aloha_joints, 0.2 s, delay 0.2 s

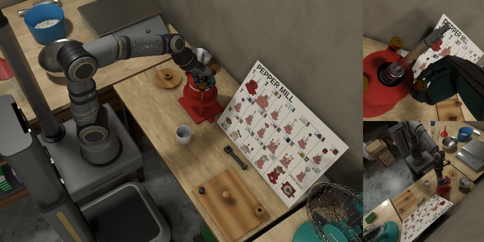R joints 20 -5 22 117 -31 43 60, 462 -37 197, -2 2 -100, 78 -63 -2, 19, tips 12 24 104, 18 55 106, 3 57 106. Torso joints 572. Base. Camera -64 -731 1183, 31 49 -81, 84 -53 0
[0.357, -0.079, 0.391, 2.042, -0.543, 0.755, 1.042, 0.24, 0.012, 0.024, 0.104, 0.018, 0.055, 0.106, 0.003, 0.057, 0.106, 0.572, 0.000, 0.000, 0.000]

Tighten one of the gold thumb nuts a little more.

[0.350, -0.017, 0.461, 1.984, -0.696, 0.933, 1.395, 0.03, 0.015, 0.043, 0.098, 0.017, 0.040, 0.101, 0.004, 0.050, 0.103, 0.572, 0.000, 0.000, 0.000]
